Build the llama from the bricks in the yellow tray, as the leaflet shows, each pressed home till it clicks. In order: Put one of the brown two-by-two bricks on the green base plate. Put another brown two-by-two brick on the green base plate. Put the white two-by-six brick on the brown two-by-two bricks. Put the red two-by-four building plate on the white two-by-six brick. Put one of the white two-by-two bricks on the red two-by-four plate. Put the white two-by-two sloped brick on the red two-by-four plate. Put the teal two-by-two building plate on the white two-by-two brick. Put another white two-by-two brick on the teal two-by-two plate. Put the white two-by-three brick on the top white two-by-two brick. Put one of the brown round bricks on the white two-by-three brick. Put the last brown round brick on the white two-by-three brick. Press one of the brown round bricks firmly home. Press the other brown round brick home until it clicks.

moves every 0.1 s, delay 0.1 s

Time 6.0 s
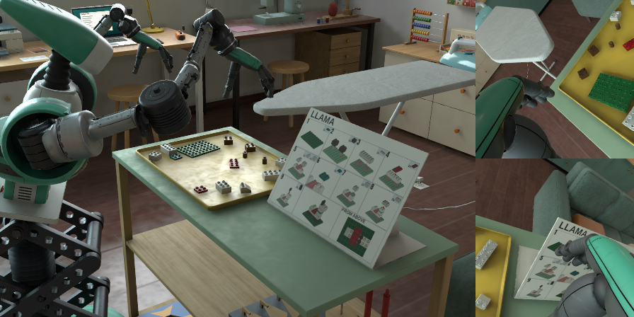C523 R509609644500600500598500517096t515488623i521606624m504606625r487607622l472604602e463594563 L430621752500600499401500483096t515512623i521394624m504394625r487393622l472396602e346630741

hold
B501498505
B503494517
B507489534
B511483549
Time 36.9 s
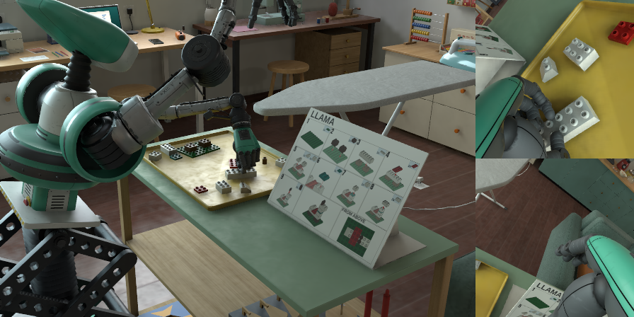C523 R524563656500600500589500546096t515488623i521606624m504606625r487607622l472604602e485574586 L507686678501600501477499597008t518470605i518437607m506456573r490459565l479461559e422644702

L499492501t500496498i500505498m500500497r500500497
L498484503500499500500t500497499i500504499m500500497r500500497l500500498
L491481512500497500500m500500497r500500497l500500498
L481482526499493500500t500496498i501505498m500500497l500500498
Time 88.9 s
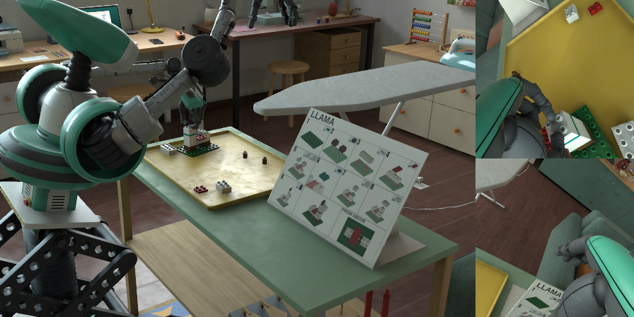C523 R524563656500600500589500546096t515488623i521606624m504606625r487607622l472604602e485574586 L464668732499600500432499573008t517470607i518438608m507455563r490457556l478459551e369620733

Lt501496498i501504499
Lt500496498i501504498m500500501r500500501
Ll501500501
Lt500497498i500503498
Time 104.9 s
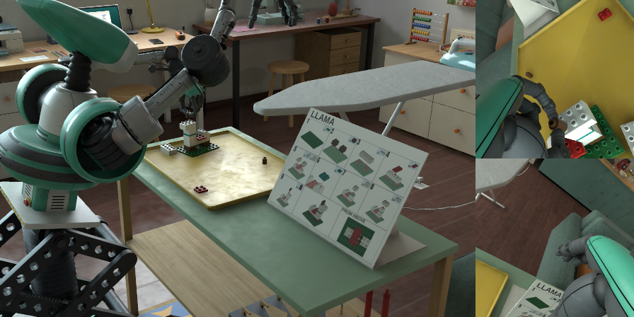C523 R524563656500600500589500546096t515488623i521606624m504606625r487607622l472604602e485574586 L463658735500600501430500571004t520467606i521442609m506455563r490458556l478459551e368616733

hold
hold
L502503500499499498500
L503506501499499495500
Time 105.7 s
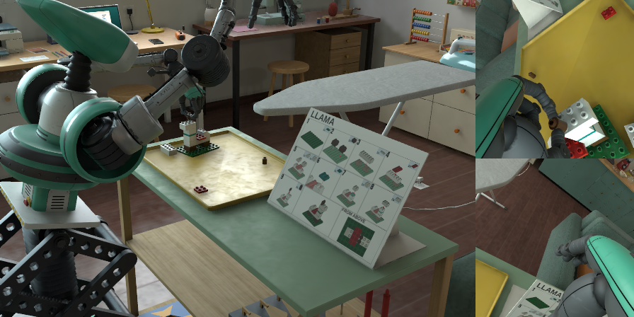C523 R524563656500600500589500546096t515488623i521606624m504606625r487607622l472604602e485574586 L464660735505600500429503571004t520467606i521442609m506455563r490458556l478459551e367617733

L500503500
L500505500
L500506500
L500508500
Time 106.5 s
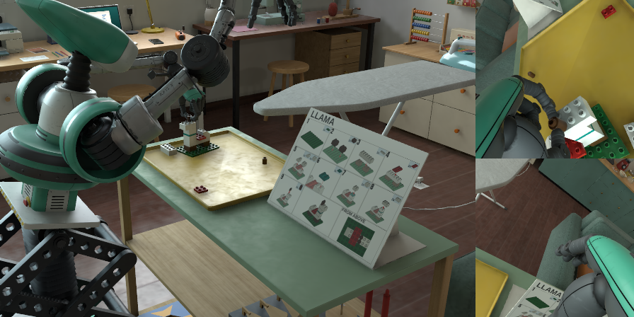C523 R524563656500600500589500546096t515488623i521606624m504606625r487607622l472604602e485574586 L465662735506600499429504571004t520467606i521442608m506455563r490458556l478459551e367618733

L500498500
hold
hold
L499499499t501489495i500514491
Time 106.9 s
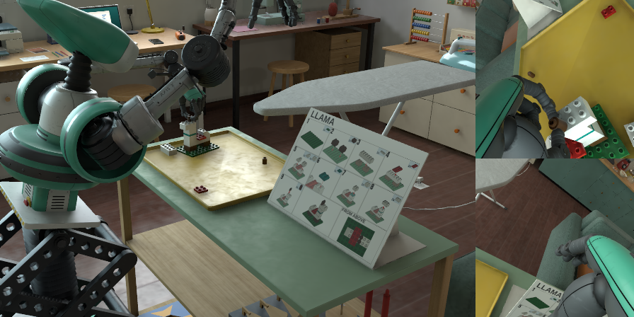C523 R524563656500600500589500546096t515488623i521606624m504606625r487607622l472604602e485574586 L465662735505600499429504571004t520467606i521442608m506455563r490458556l478459551e367618733

hold
hold
Lt502489494i497514490
hold
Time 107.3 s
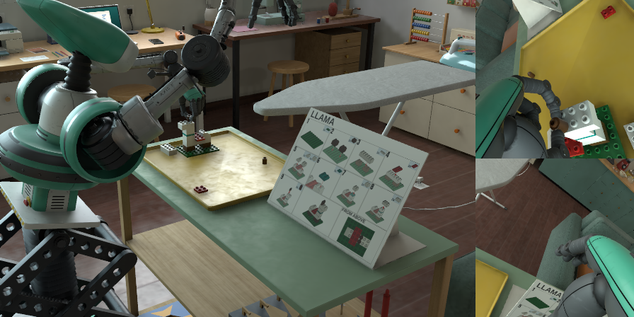C523 R524563656500600500589500546096t515488623i521606624m504606625r487607622l472604602e485574586 L464662735505600499429504571004t519467607i525442609m506455563r490458556l478459551e367618733

Lt503493496i497511493r500499499
Li500510494
Li502509495
Lt500492497
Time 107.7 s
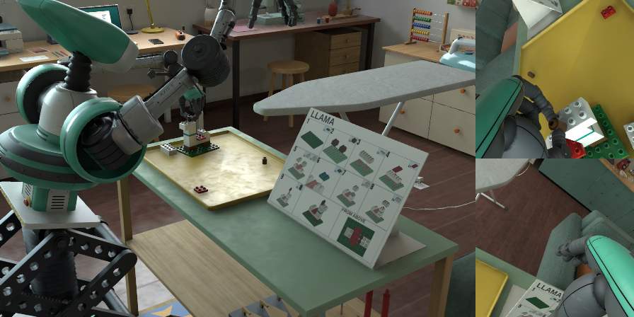C523 R524563656500600500589500546096t515488623i521606624m504606625r487607622l472604602e485574586 L464662735505600499429504571004t521467607i518442608m506455563r490457556l478459551e367618733

Lt500492496i502510494
L500498500
L500496500t500491496
L500494500
L500494499i502511494
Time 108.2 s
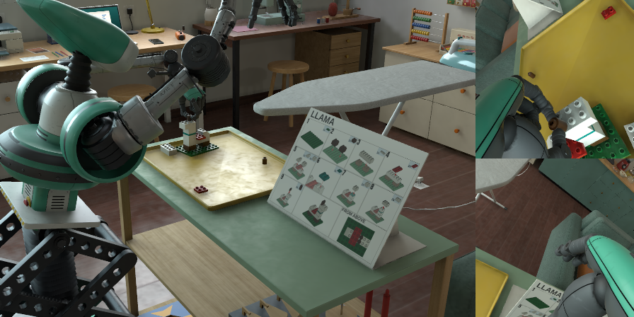C523 R524563656500600500589500546096t515488623i521606624m504606625r487607622l472604602e485574586 L465661735505600499429504571004t521467607i518442608m506455563r490457556l478459551e367618733

Li502511493
L500498500
Lt500490495
hold
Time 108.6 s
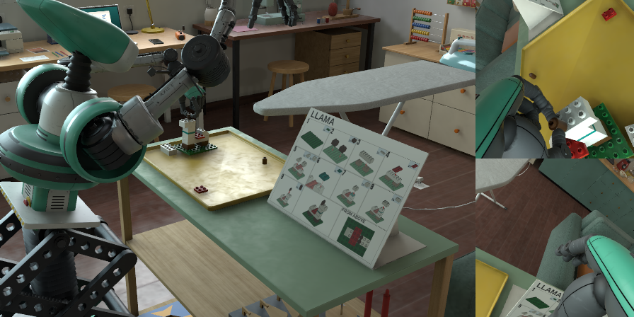C523 R524563656500600500589500546096t515488623i521606624m504606625r487607622l472604602e485574586 L465660735505600499429504571004t520467607i518442608m506455563r490457556l478459551e367617733

Li503512492
Lt500489495
L499500499i503513492
L498502499
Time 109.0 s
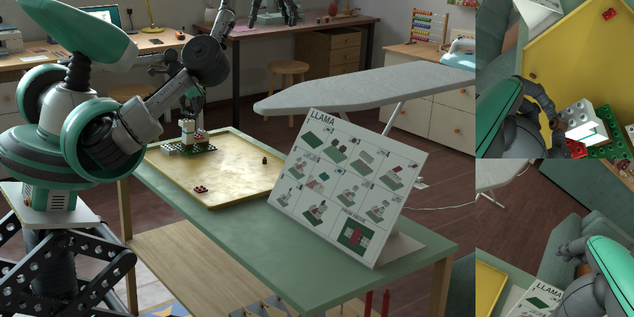C523 R524563656500600500589500546096t515488623i521606624m504606625r487607622l472604602e485574586 L465660735505600499429504571004t520467607i520442608m506455563r490457556l478459551e367617733

L498504499
L498504499
L498503499
hold
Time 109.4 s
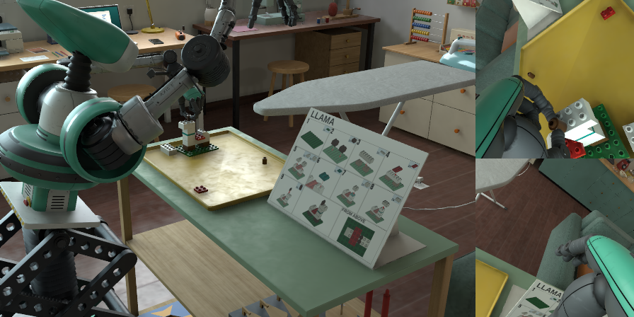C523 R524563656500600500589500546096t515488623i521606624m504606625r487607622l472604602e485574586 L464661735505600499429504571004t519467607i518442608m506455563r490457556l478459551e366618733

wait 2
Lt500494497i501507496
Lt500499500i500501500
Lt500501500i500499500
Lt500502500i500499500
Lt500503499i500498499
Lt500503500
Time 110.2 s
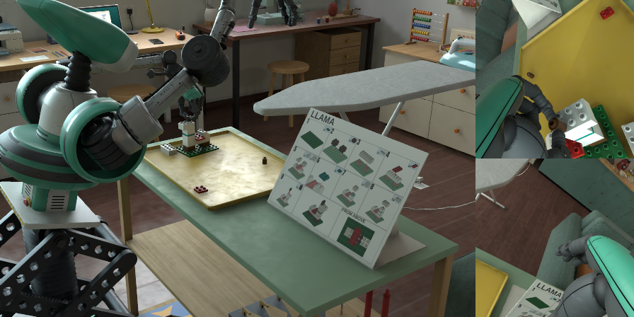C523 R524563656500600500589500546096t515488623i521606624m504606625r487607622l472604602e485574586 L464661735505600499429504571006t519469607i518440609m506455563r490457556l478459551e366618733

Lt499506500i499492499m500501504r500501502l500501502
Lt498503500i499494500m500502507r500502506l501502505
Lm500502507r500501504l500501504
Lt499499500m500500506r500503504
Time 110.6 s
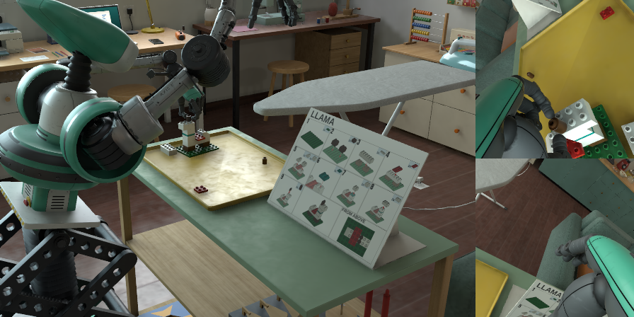C523 R524563656500600500589500546096t515488623i521606624m504606625r487607622l472604602e485574586 L464661735505600499429504571014t518474607i517434608m506456567r490458558l478460553e366618733

L500495499m500499504r500502504l500500502
L500482499500498500500
L509477495501495500500m500500502
L527483487500489500500r500500502l500500502e515490500
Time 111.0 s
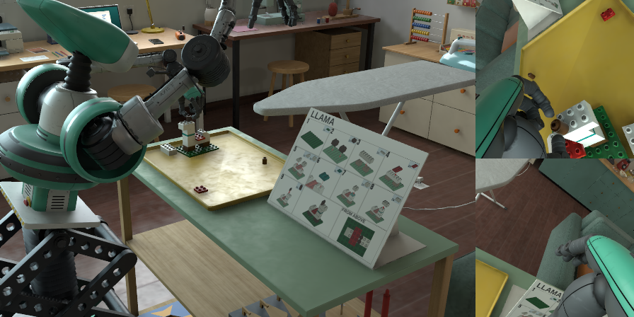C523 R524563656500600500589500546096t515488623i521606624m504606625r487607622l472604602e485574586 L464660735505600499429504571014t518473607i517433608m506456573r490461563l478460556e366617733

L543497479500486501500
L550509477500484501500r500499501
L551519477500483501500r500499501l501500501
L550521477500483500500
